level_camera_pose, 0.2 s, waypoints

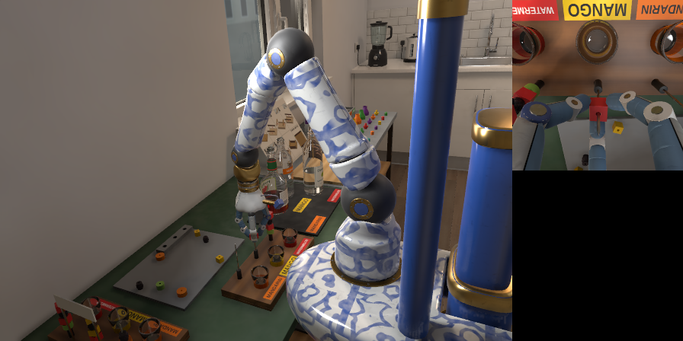R -62 599 934, 0 100 0, -85 0 -52, 20, tips 0 -17 146, 17 10 146, -15 8 146. Base. Camera 707, -4 39 92, 100 9 0
R484650484500600500415500448020t500500500i500500500m500500500 B500500500

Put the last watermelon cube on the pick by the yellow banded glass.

R484656484500600500415500448005t500503499i495497498m504498498
